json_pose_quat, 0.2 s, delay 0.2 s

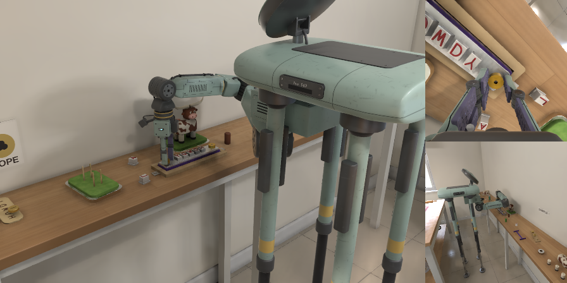R 559 163 909, -1 0 -100, -67 74 0, 25. Base. Camera -578 923 1554, 70 -60 -40, -65 -76 0
{"arm": {"position": [0.559, 0.163, 0.909], "rotation": [0.002, 0.358, -0.934, -0.002], "gripper": 0.025}, "base": [0.000, 0.000, 0.000]}

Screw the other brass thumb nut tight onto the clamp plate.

{"arm": {"rotation": [0.003, -0.099, -0.995, 0.001], "gripper": 0.020}}
